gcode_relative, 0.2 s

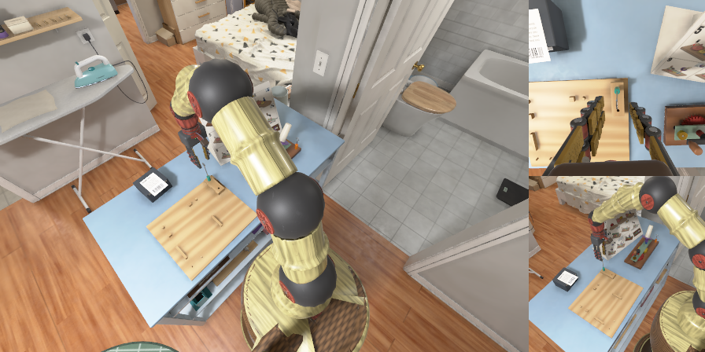R 660 -79 195, 0 1 -100, 8 -100 -1, 42. Base. Camera 31 142 967, 41 -39 -83, -68 -73 0

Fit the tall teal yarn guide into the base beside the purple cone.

G91 G1 X-0.2 Y-1.1 Z-16.4 A-0.2 B0.1 C0.0 S26.0
